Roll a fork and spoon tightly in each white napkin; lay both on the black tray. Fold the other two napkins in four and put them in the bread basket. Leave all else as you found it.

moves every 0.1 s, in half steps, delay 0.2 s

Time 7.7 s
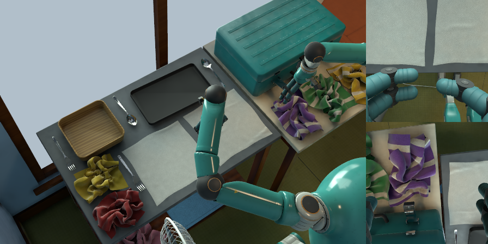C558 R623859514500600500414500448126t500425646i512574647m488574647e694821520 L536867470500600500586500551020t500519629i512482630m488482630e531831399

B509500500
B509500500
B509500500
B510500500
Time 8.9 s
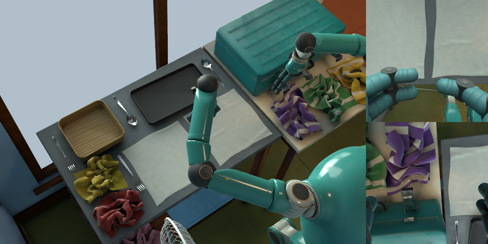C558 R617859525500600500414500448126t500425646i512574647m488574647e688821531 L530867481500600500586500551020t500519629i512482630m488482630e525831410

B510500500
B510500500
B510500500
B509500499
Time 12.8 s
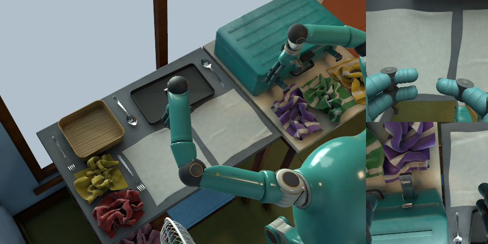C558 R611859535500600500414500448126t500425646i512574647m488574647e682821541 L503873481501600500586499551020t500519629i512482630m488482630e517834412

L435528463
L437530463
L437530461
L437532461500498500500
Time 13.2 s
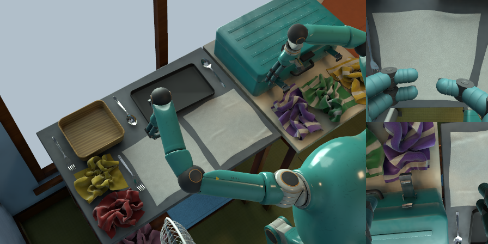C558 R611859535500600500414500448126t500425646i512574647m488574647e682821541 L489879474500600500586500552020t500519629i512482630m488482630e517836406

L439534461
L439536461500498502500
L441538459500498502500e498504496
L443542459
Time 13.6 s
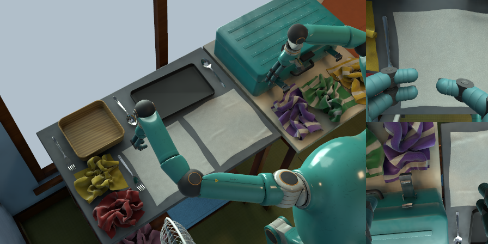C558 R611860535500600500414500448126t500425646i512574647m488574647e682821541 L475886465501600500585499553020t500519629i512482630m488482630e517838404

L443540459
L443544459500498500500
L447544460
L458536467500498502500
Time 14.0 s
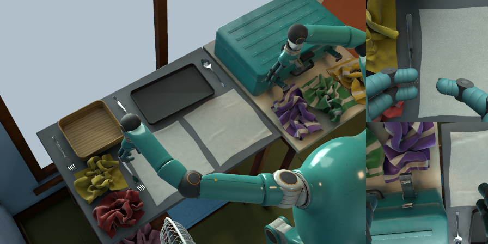C558 R611859535500600500414500448126t500425646i512574647m488574647e682821541 L463895456500600500585500553020t500519629i512482630m488482630e516840404

L470526476
L485514489
hold
hold
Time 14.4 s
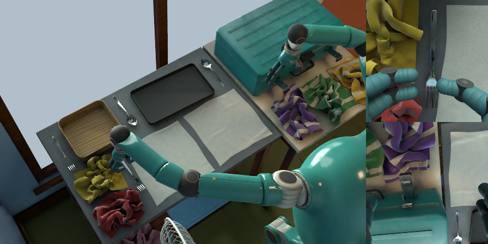C558 R611859535500600500414500448126t500425646i512574647m488574647e682821541 L455902450500600500584500554020t500519629i512482630m488482630e516844406

hold
L508524505500498500500t500499500i500501500m500501500
L513552509500496500500t500496498i500503499m500503499
L510564507500496500500t500498500i500501500m500501500
L504560504t500496498i500503499m500503499
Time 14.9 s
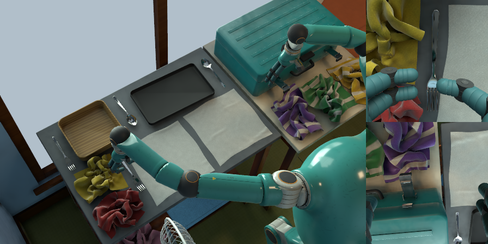C558 R611859535500600500414500448126t500425646i512574647m488574647e682821541 L455904450500600500584500555020t500519629i512482630m488482630e515845406

L502538502t500500501i500501500m500501500
Lt500501501i500500501m500500501
Li500499501m500499501
hold
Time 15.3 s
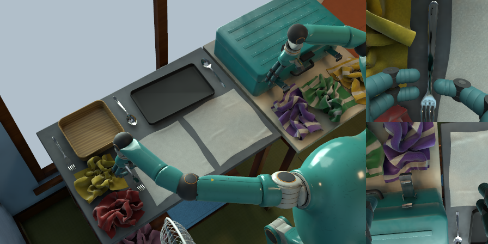C558 R611860535500600500414501448126t500425646i512574647m488574647e682821541 L457916451500600500583500556014t500516628i512484630m488484630e515849405

L500500500
L502504500
L502506502
L502508502
L502508502
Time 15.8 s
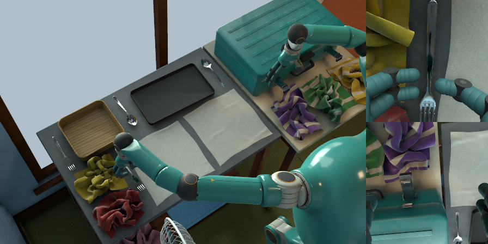C558 R611860535500600500414500448126t500425646i512574647m488574647e682821541 L457916451500600500583500556017t500518630i512484631m488484631e515849405

L502510502502500500500
L502510500
L500508498
L500508500
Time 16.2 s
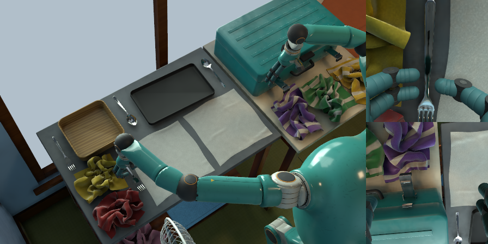C558 R611860535500600500414500448126t500425646i512574647m488574647e682821541 L457918452500600501583500556017t500518630i512484631m488484631e515849405

L500508500
L500510500
L500510500
L500510500
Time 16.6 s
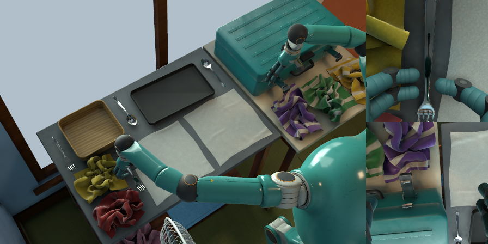C558 R611860535500600500414500448126t500425646i512574647m488574647e682821541 L457920452500600501583500556017t500518630i512484631m488484631e515850405

L500508500
L500508500
L500500500
hold
hold
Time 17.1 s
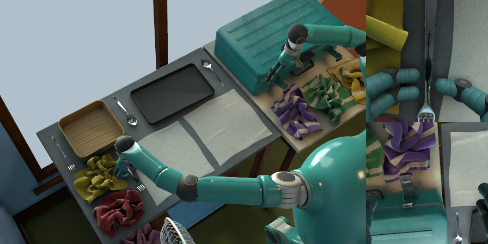C558 R611859535500600500414500448126t500425646i512574647m488574647e682821541 L457921452500600501583500556017t500518629i512484630m488484630e515851405

hold
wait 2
Lt500494500i500505500m500505500
L500502500
Li500505500m500505500
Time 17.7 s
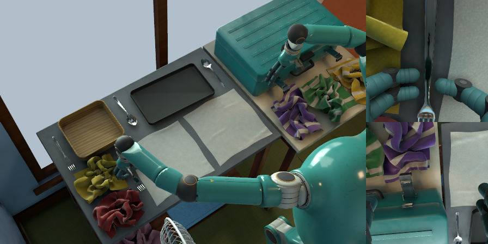C558 R611860535500600500414500448126t500425646i512574647m488574647e682821541 L457921452500600501583500556017t500518630i512484631m488484631e515851405

Lt500497500i500505500m500505500
Lt500497500i500505500m500505500
L500504500t500502500i500500499m500505500
Lt500501500i500501500m500501500
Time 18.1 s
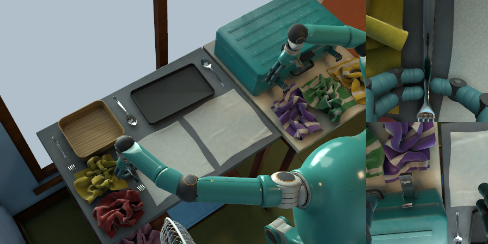C558 R611859535500600500414500448126t500425646i512574647m488574647e682821541 L457921452500600501583500556006t500512630i512489631m488489630e515851405

L500502500t500498499i500502499m500501499
Lt500495497i500505498m500503498
Lt500494497
L500502500i500505498m500504498
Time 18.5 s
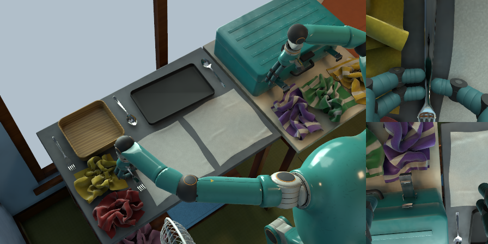C558 R611860535500600500414500448126t500425646i512574647m488574647e682821541 L457921452500600501583500556005t500512629i512490631m488491630e515851405

hold
L500502500
L500504500
hold
L500502500
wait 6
L500494500
L500488500
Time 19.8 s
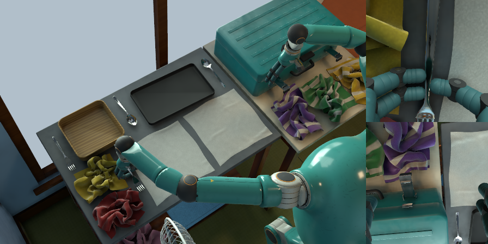C558 R611859535500600500414500448126t500425646i512574647m488574647e682821541 L457921452500600501583500556003t500511629i512491630m488491630e515851405

L500484500
L500482502
L500480502
L500482500
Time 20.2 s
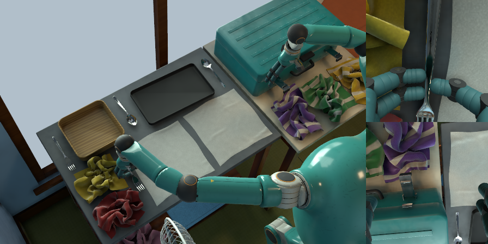C558 R611860535500600500414501448126t500425646i512574647m488574647e682821541 L458919451500600501583500556003t500511629i512491630m488491630e515850404

L500482498
L500482500
hold
hold
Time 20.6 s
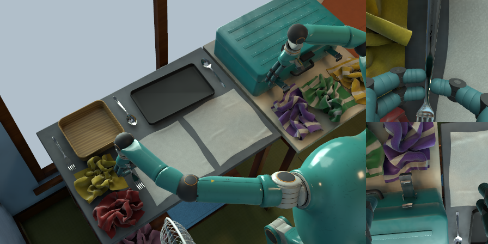C558 R611859535500600500414501448126t500425646i512574647m488574647e682821541 L457915452500600501583500556003t500511629i512491630m488491630e515849404

hold
L500500500
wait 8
R500500502t500508500i500492500m500492500 L502478500498498500500
Rt500512500i500488500m500488500 L506456502
R500502504t500511500i500489500m500489500 L510440507500496500500
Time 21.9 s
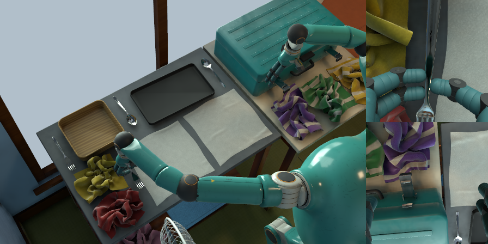C558 R611860535500600500414501448126t500425646i512574647m488574647e682821541 L457914452500600501583500556003t500511629i512491630m488491630e515848404

R500502506t500509499i500490499m500490499 L515436509500494500500
R500502506t500507500i500489500m500489500 L521448510498490500500
R500502506t500506500i500489500m500489500 L525466512498486500500
R500502506500498500500t500506500i500488500m500488500 L533478519500480498500
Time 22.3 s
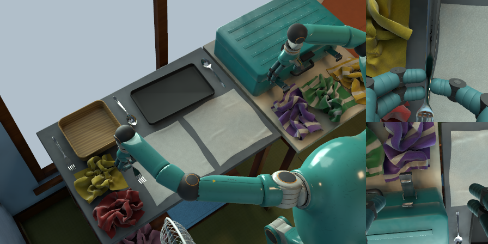C558 R611860535500600500414500448106t500438646i512561647m488561647e682821541 L459903453500600500581500559003t500511629i512491630m488491630e516844403

R498500506t500507500i500489498m500489498 L540482523500474498500
R498500506t500507500i500489494m500489494 L548484526500472500500
R500500506t500508500i500488488m500488488 L554486528500474500500
R500502506t500508499i500488486m500488486 L562486531500474498500
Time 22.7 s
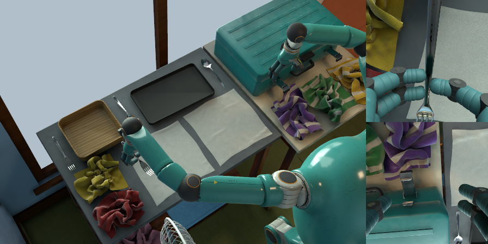C558 R611860537500600500415501448084t500445646i512547646m488547646e682822541 L466897457500600500572500570003t500511629i512491630m488491630e516841401

R500502506t500509495i500489489m500489489 L566488533500472498500
R500502506t500509491i500490494m500490494 L567490535500472500500
R500502506t500510488i500490498m500490498 L569492537500474500500
R500502506t500512488i500488500m500488500 L571492538500474498500
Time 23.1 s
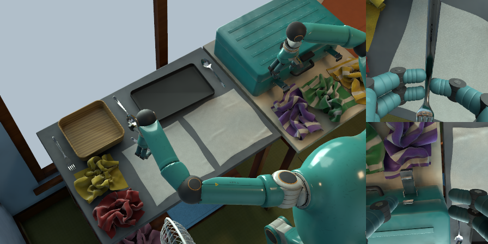C558 R611860538500600500415501448059t500455645i512531633m488531633e681822541 L479894463500600499556500583003t500511629i512491630m488491630e517839399

R500500506500498500500t500510492i500495500m500495500 L571494536500472498500e501492508
R498500506t500508496i500495500m500495500 L569496535500472498500
R498500506t500506499i500497500m500497500 L568498533502474500500
R500502506t500505500 L564500531500474500500
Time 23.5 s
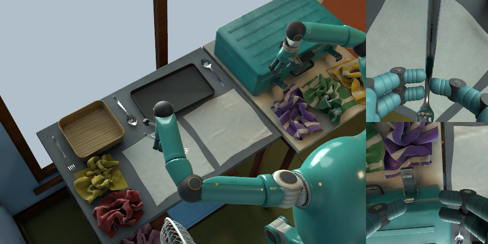C558 R611861539501600500415501447034t500469631i512520631m488520631e681823541 L494892471500600499538501592003t500511629i512491630m488491630e517838400

R500502506t500508500 L560498529500472498500
R499502508 L560498529500472498500
R500502506t500505500 L560500529500472498500
R500502506t500500499i500499499m500499499 L558500529500474500500
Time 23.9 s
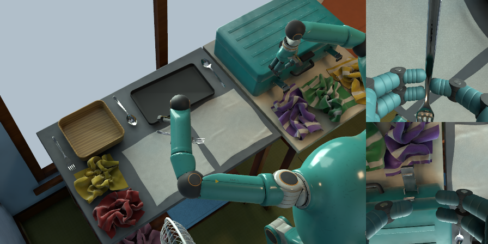C558 R610861541500600500415501447024t500476630i512517631m488517631e681823541 L508892478500600500519501598003t500511629i512491630m488491630e517838404

R500500506500498502500t500502498i500496498m500496498 L556500526500474500500
R500500506t500501499i500499499m500499499 L558500527500474498500
R500502506t500504498i500497499m500497499 L558500527500472498500
R498502506t500501501i500502501m500502501 L558500527500472500500e504494532
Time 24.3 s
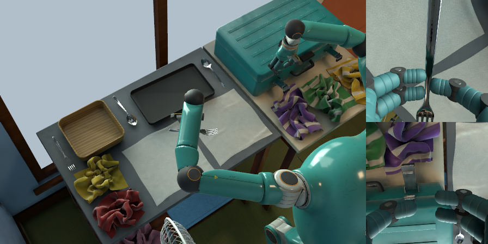C558 R610861542500600500416500446019t500480629i512516630m488516630e681823542 L521892483500600500499500600003t500511629i512491630m488491630e516839409

R498502506 L558500525500474500500
R500502506 L558500525500474498500
R500502506 L556500524502472498500
R500502506 L558500525502472500500
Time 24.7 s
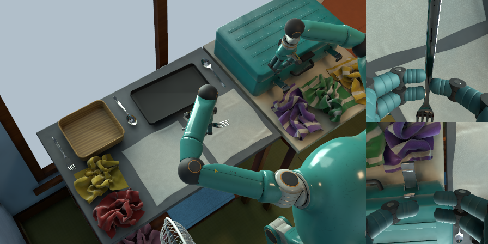C558 R610862543500600500416500446017t500482629i512516630m488516630e681824542 L534892489500600499479501598003t500511629i512491630m488491630e517839416

R500500506 L558500525500474500500
R500500506500498500500 L556500524500474498500
R500502506 L554500522500474498500
R500502504 L545500518500478500500
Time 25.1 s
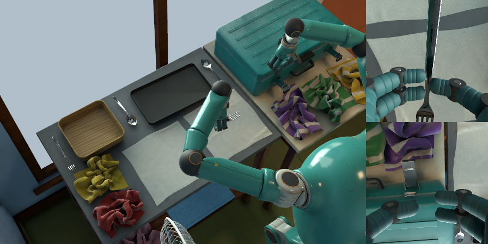C558 R610862544500600500416500446018t500482629i512517630m488517630e681824542 L546892494500600500460500592003t500511629i512491630m488491630e518839425

R500500504 L533500513500484500500
L517498507
hold
L500500500
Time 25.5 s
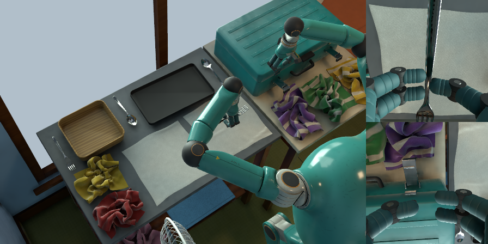C558 R610862546500600500416500445018t500482629i512517630m488517630e681824542 L556892498500600500446500584003t500511629i512491630m488491630e520840432

hold
hold
B500504500
B500510500
R496500498 B500517500
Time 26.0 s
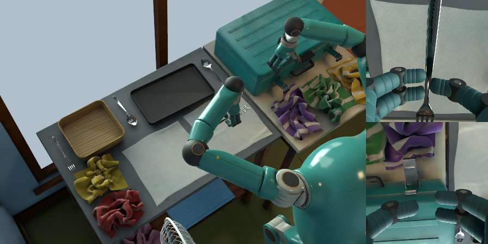C558 R610862546500600500416500445018t500482629i512517630m488517630e681824542 L556892498501600500445500584003t500511629i512491630m488491630e520840433

B500524500
B500529500
B500532499
B500533499
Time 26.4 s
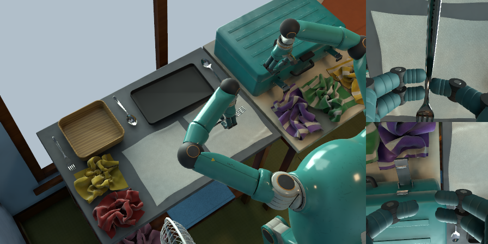C558 R604862542500600500416500445018t500482629i512517630m488517630e675824539 L551892495500600500445500584003t500511629i512491630m488491630e515840429

B500533500
B500532500
B500529500
B500525499
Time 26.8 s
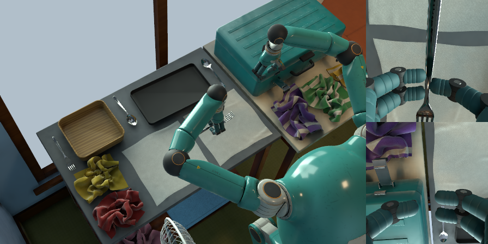C558 R592862535500600500416500445018t500482629i512517630m488517630e663824531 L539892488501600500445500584003t500511629i512491630m488491630e503840422

B500519500
B500512500
B501505500
B506505501
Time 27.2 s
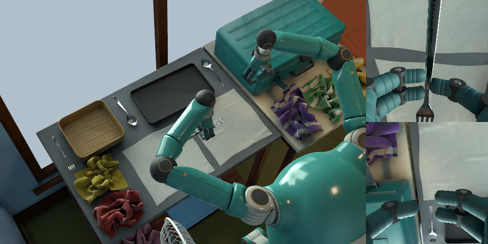C558 R582862529500600500416500445018t500482629i512517630m488517630e654824526 L529892482501600500446500584003t500511629i512491630m488491630e493840417

B516511503
B527520505
B534527506
B537530507
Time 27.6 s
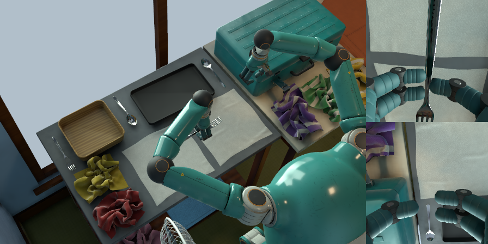C558 R579862530499600500416500445018t500482629i512517630m488517630e649824526 L526891483500600500445500584003t500511629i512491630m488491630e489840417

B535528507
B528523506
B518515503
hold
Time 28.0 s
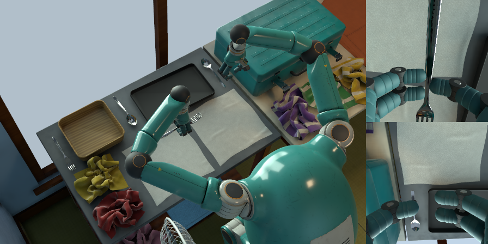C558 R557862536500600500417500444018t500482629i512517630m488517630e629824534 L505892488501600500444500583003t500511629i512491630m488491630e471840421

hold
R506498502 B500500500
R500508520
R491522543
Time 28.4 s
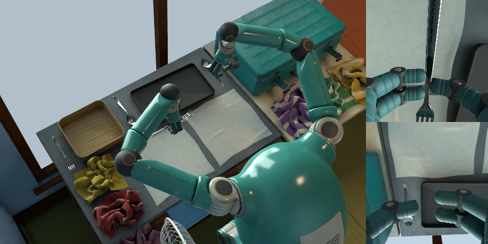C558 R551862537500600500418500443018t500482629i512517630m488517630e622824536 L499892489501600500443500582003t500511629i512491630m488491630e465840422

R493532562
R496536572
R496544574
R493548570
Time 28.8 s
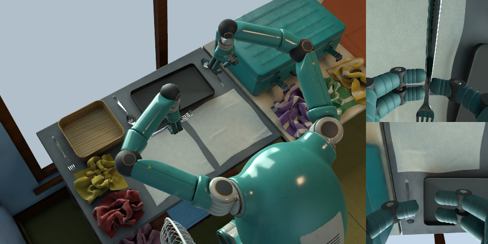C558 R550866546500600500418500443018t500482629i512517630m488517630e621827536 L499892489501600500443500582003t500511629i512491630m488491630e465840422

R493552566502502500500
R493552560
R496556554e482522501
R494560550
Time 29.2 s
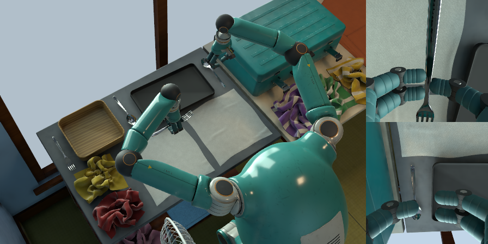C558 R549876561500600500418500443018t500482629i512517630m488517630e617833537 L499892489501600500443500582003t500511629i512491630m488491630e465840422

R494562546
R495568542
R495572538
R495574534
